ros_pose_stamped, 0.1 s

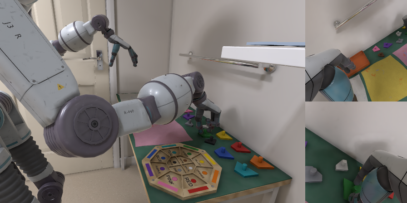R 744 -33 769, 0 1 -100, 100 0 0, 11, tips 21 35 153, 23 80 155, 9 55 93. L 435 416 1015, 0 0 -100, -100 0 0, 119, tips 21 14 152, 30 -130 154, 6 -130 154. Base. Camera 301 -633 1128, 28 91 -31, 96 -29 3
right_pose: {position: {x: 0.7440, y: -0.0332, z: 0.7690}, orientation: {x: -0.707, y: -0.707, z: 0.000, w: 0.004}}
right_gripper: {position: 0.0114}
right_thumb: {thumb_x: 0.0215, thumb_y: 0.0354, thumb_z: 0.1529}
right_index: {index_x: 0.0234, index_y: 0.0798, index_z: 0.1545}
right_middle: {middle_x: 0.0086, middle_y: 0.0546, middle_z: 0.0929}
left_pose: {position: {x: 0.4351, y: 0.4157, z: 1.0152}, orientation: {x: -0.707, y: 0.707, z: 0.000, w: 0.000}}
left_gripper: {position: 0.1190}
left_thumb: {thumb_x: 0.0214, thumb_y: 0.0135, thumb_z: 0.1519}
left_index: {index_x: 0.0299, index_y: -0.1296, index_z: 0.1536}
left_middle: {middle_x: 0.0058, middle_y: -0.1301, middle_z: 0.1545}
base: {forward: 0.0000, left: 0.0000, turn_left: 0.000}

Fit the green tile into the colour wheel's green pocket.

right_pose: {position: {x: 0.7440, y: -0.0333, z: 0.7689}, orientation: {x: -0.707, y: -0.707, z: 0.000, w: 0.004}}
right_gripper: {position: 0.0081}
right_thumb: {thumb_x: 0.0214, thumb_y: 0.0397, thumb_z: 0.1519}
right_index: {index_x: 0.0233, index_y: 0.0765, index_z: 0.1536}
right_middle: {middle_x: 0.0086, middle_y: 0.0546, middle_z: 0.0909}
base: {forward: 0.0002, left: 0.0000, turn_left: 0.000}
